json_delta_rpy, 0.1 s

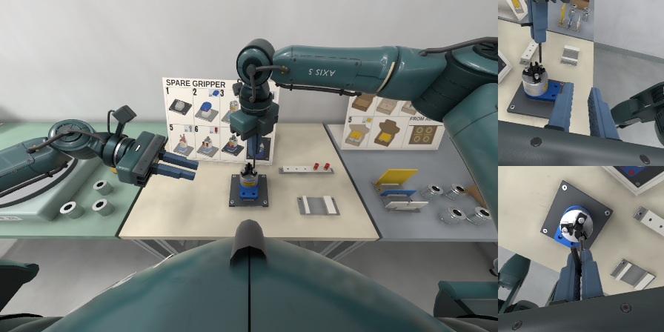R 440 -13 1041, -1 0 -100, 67 -74 -1, 4. L 351 131 1062, -2 -92 -39, -100 2 0, 20. Base. Head 0 48. Camera 108 0 1346, 67 0 -74, 0 -100 0

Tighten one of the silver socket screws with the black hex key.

{"right": {"position": {"x": -0.3, "y": 0.2, "z": -3.4}, "rotation": {"roll": 0.0, "pitch": 0.1, "yaw": -0.7}, "grip": 0.00}}
